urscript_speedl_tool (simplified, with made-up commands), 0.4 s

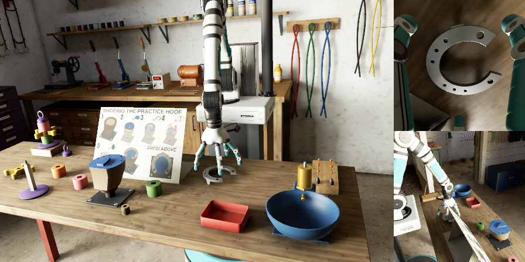R 33 531 1128, 0 100 0, -52 0 -85, 158, tips 0 -88 147, 84 -27 146, 52 71 146, -52 71 146, -84 -28 146. Base. Camera 596, -3 33 94, 100 9 0

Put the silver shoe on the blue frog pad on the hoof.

speedl(in_tool([0.001, 0.006, 0.087, 0.00, 0.00, 0.00]), a=5)
rq_move(0)
set_thumb([0.000, 0.000, 0.000])
set_index([0.000, 0.000, 0.000])
set_middle([0.000, 0.000, 0.000])
set_ring([0.000, 0.000, 0.000])
set_little([0.000, 0.000, 0.000])
set_base([0.000, 0.000, 0.000])
